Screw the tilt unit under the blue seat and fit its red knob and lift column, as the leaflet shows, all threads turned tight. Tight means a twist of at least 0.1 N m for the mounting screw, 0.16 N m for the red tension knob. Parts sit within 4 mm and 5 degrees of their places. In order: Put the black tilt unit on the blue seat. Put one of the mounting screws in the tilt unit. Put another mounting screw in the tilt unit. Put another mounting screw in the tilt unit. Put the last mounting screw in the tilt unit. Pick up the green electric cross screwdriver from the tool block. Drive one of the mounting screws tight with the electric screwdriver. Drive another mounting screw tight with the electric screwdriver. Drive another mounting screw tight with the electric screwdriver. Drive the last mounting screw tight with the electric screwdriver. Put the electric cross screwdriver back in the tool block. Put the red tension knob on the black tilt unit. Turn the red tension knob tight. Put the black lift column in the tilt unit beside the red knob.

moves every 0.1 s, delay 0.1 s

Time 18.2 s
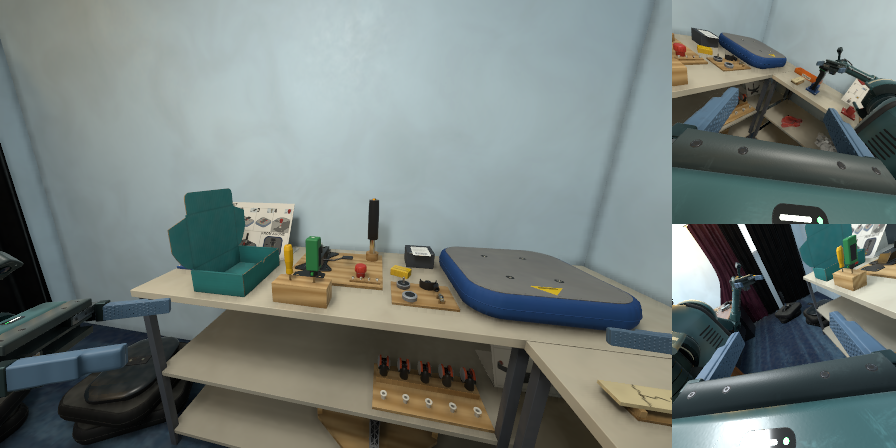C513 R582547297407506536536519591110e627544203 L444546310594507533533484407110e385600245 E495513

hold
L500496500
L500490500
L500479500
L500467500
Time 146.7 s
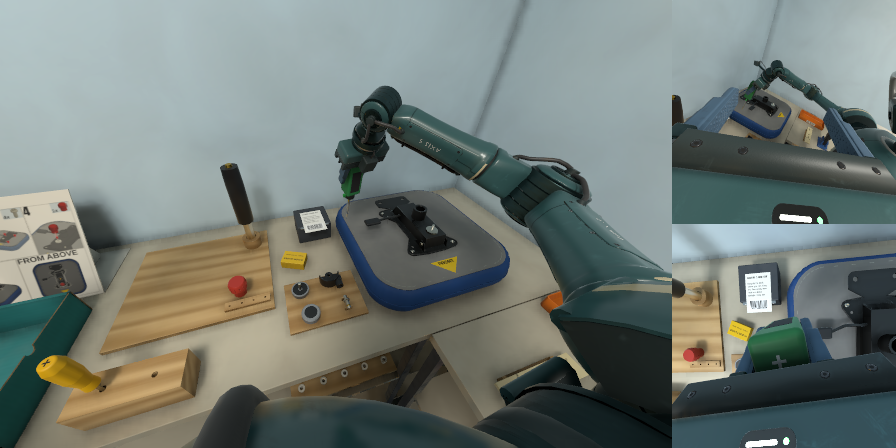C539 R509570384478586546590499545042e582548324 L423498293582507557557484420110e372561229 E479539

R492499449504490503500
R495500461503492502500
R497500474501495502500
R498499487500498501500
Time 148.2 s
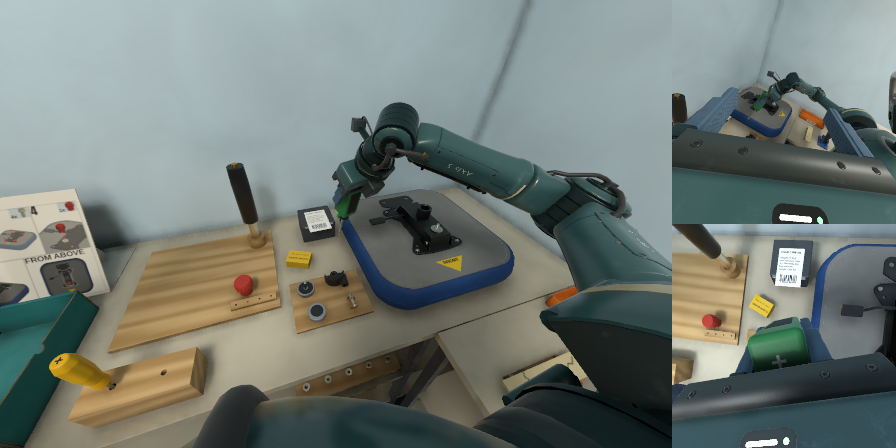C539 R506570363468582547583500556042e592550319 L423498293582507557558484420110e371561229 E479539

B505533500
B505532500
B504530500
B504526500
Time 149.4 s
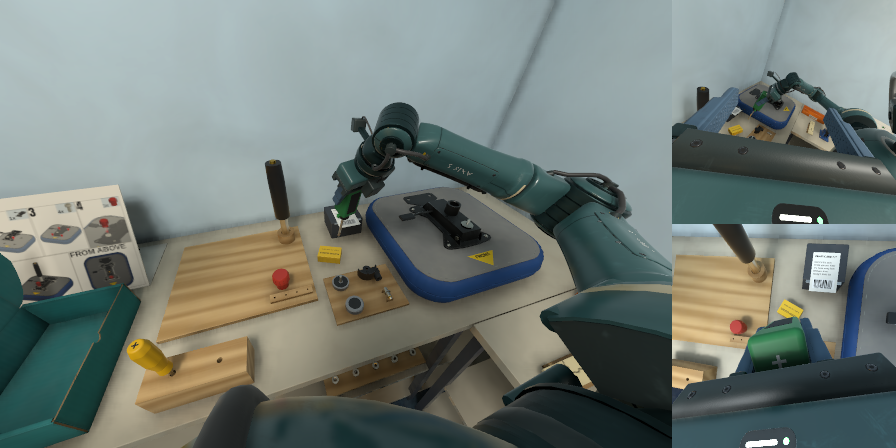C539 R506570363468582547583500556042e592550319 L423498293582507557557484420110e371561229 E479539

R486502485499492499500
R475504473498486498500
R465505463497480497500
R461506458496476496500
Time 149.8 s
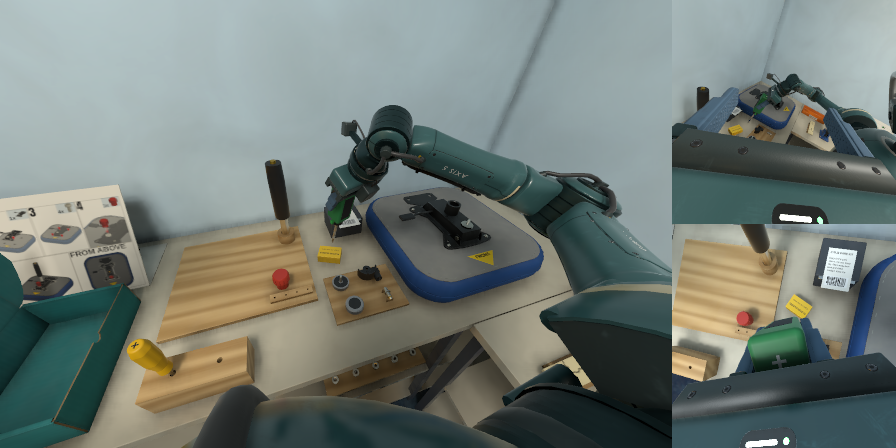C539 R500571356464584541575500566042e589551320 L423498293582507557557484420110e371561229 E479539

R460507456497475496500
R460507456497475496500
R460506456497475496500
R460506456498475496500
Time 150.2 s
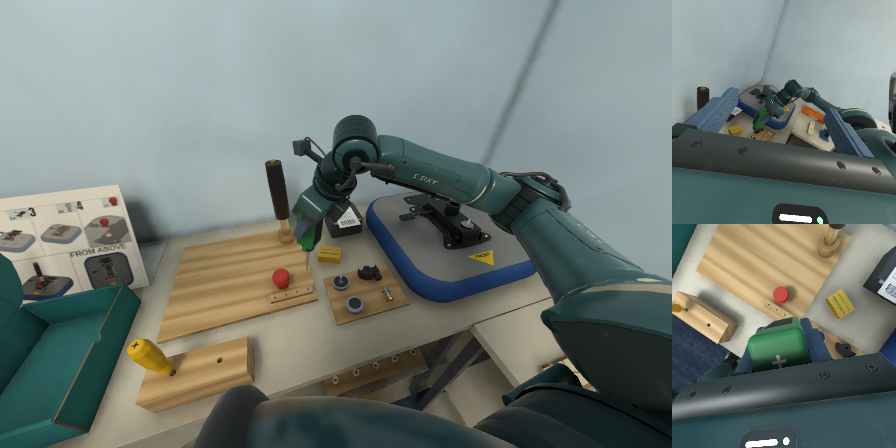C539 R482575338458588523546499589042e576553326 L423498293582507557557484420110e371561229 E479539

R461507455498475496500
R461507456499476496500
R462507457499476495500
R463506458500476495500
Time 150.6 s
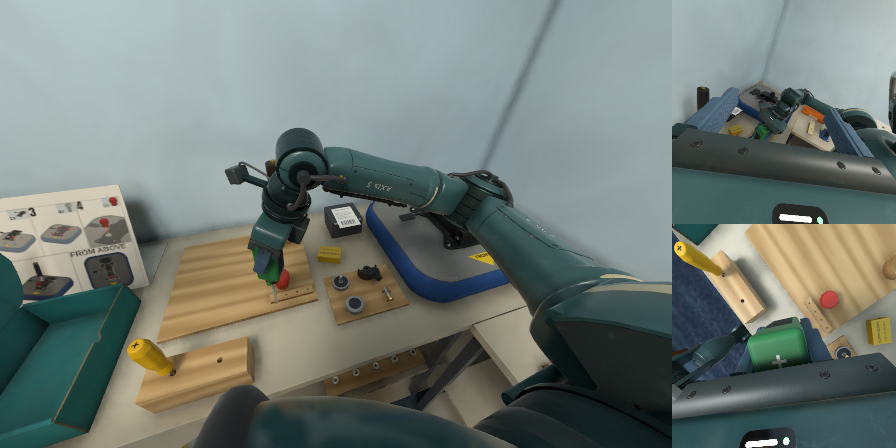C539 R463579316460592503505500600042e551553330 L423498293582507557558484420110e371561229 E479539

R466505461500478496500
R475504470500483497500
R484502482500489499500
R493500492500495500500
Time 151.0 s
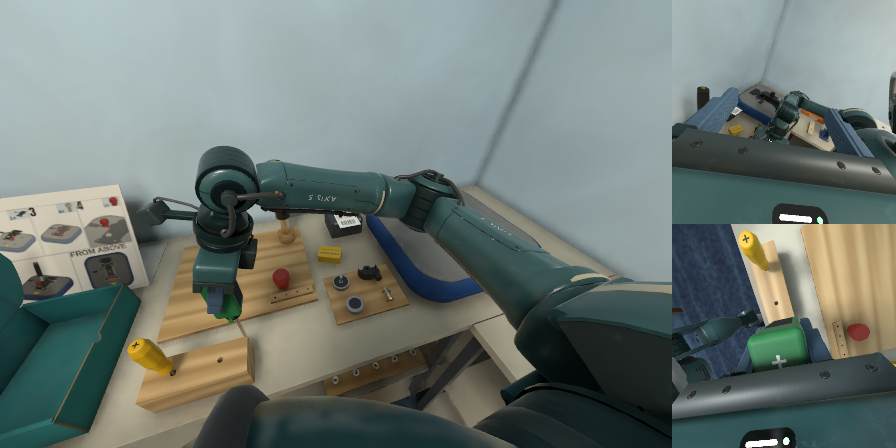C539 R450581302466594492478500597042e538553328 L423498293582507557558484420110e372561229 E479539

hold
hold
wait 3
R501499500
hold
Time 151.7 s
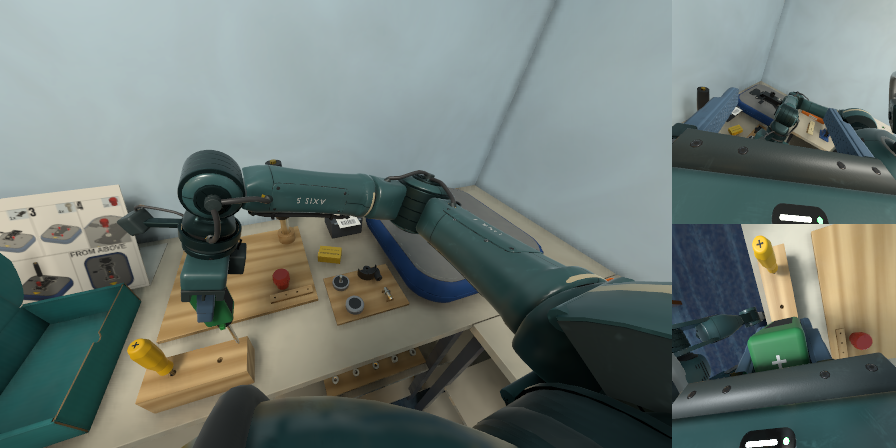C539 R449581300467594491473500596042e535553328 L423498293582507557557484420110e372561229 E479539

hold
hold
R496500498
R492501496
R487501492
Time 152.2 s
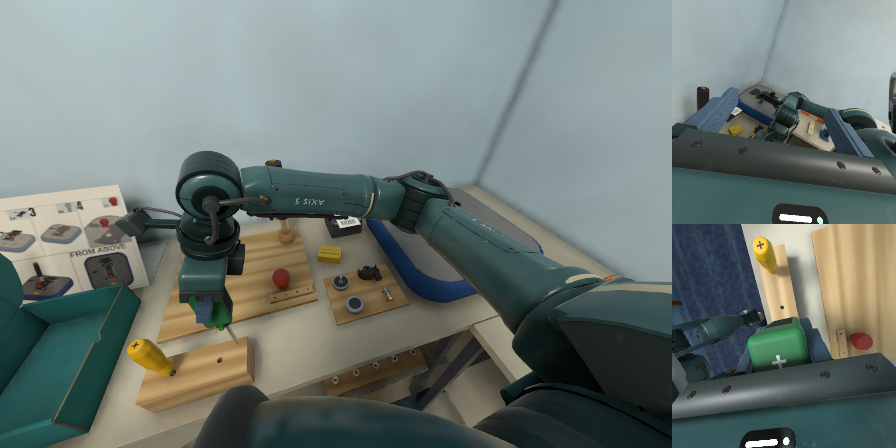C539 R447582299467594491473500596042e534553328 L423498293582507557557484420110e371561229 E479539

R483501490
R483502490
R486504492
R492506495
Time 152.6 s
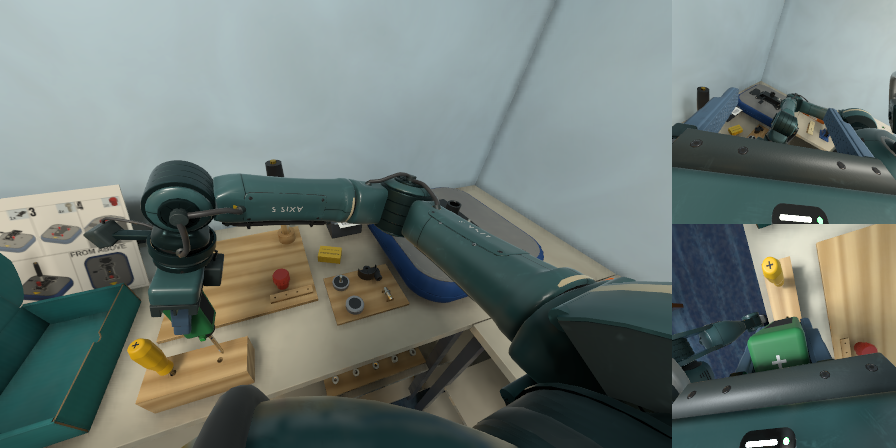C539 R441583295467594491474500596042e528553326 L423498293582507557557484420110e372561229 E479539

R497507498
R500507499
R500507499
R500509500
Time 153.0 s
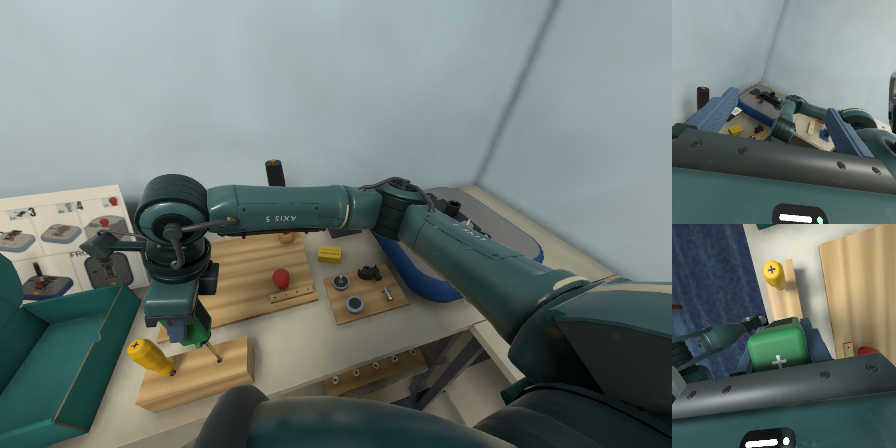C539 R439586294467594491474500596042e526554325 L423498293582507557557484420110e372561229 E479539

R501513500
R501519500
R501524500
R500525500
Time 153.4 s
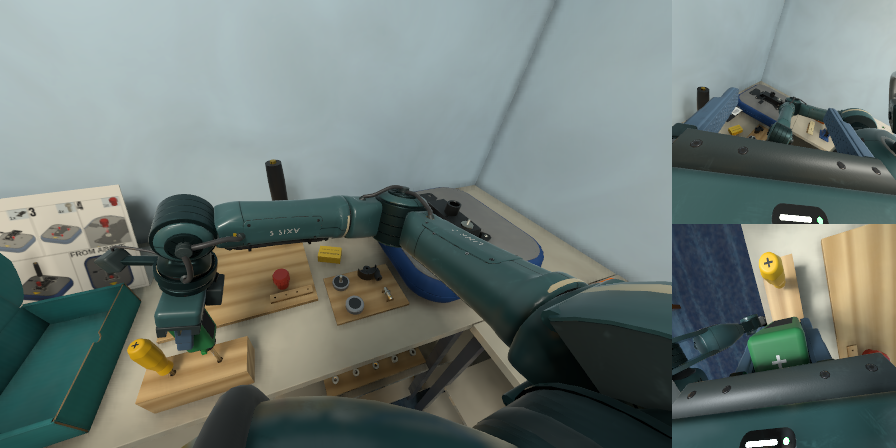C539 R439594294467594491474500596042e527557324 L423498293582507557557484420110e371561229 E479539

R500521500
R501514500
R501507500
hold
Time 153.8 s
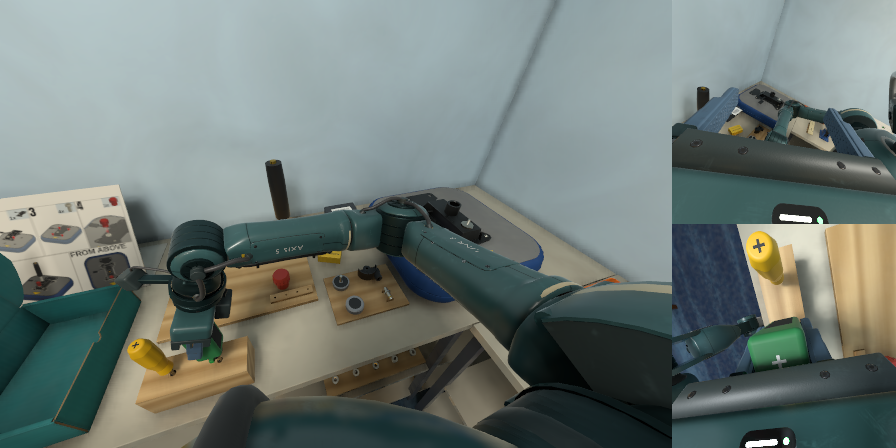C539 R439602295467594491474500596042e528563324 L423498293582507557557484420110e372561229 E479539

hold
R500499500
R500499500501500499500
hold
hold
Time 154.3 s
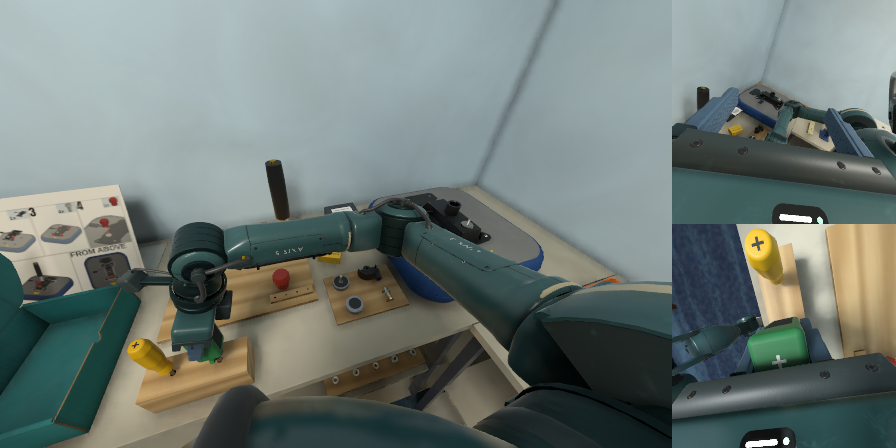C539 R439603294467594491474500596042e528562324 L423498293582507557557484420110e371561229 E479539

R501500500500500500522
hold
hold
R500500500
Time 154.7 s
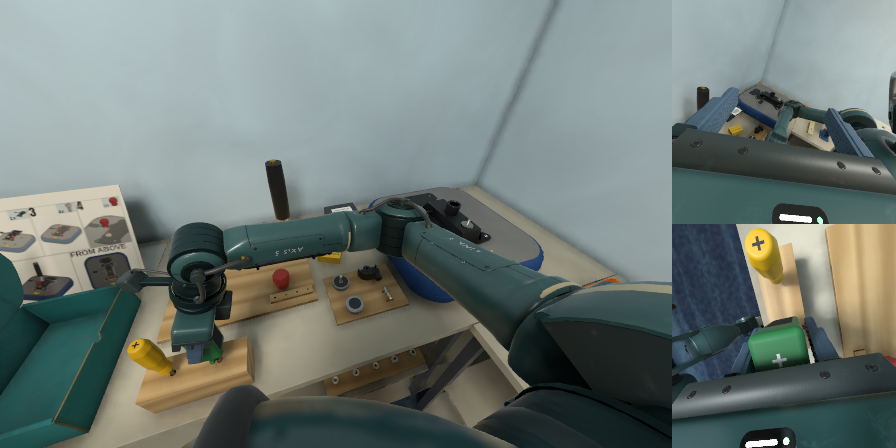C539 R439603294467594491474500596056e528562324 L423498293582507557557484420110e371561229 E479539

hold
hold
R500493500
R500485500
